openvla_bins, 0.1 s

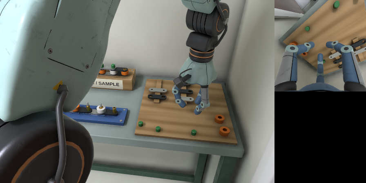R 161 37 667, 1 82 57, -28 -54 79, 38, tips 0 -27 146, 23 14 147, -23 14 147. Base. Camera 1326, -1 -82 -57

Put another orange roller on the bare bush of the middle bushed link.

145 132 129 129 123 125 67 128 128 128 128 128 128 128 128 128 128 128 128
